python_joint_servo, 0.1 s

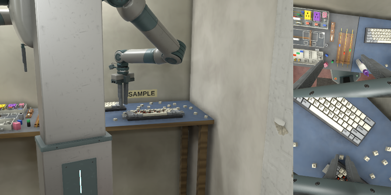R joints 14 53 -31 102 52 -85 12, 472 -437 864, 0 0 -100, 28 -96 0, 23. L joints 77 14 -87 96 77 -91 82, 568 -18 1073, 0 0 -100, 0 -100 0, 128. Torso joints 915. Base. Camera -1197 267 1334, 87 -44 -24, -45 -89 0
right.servo_j([0.237, 0.922, -0.546, 1.775, 0.903, -1.488, 0.208])
right.gripper.move(0.023)
left.servo_j([1.338, 0.245, -1.516, 1.676, 1.345, -1.591, 1.424])
left.gripper.move(0.128)
torso.move(0.915)
base.move(0.000, 0.000, 0.000)

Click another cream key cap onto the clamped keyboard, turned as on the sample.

right.servo_j([0.189, 0.921, -0.552, 1.754, 0.883, -1.429, 0.193])
left.servo_j([1.338, 0.245, -1.516, 1.673, 1.345, -1.590, 1.420])
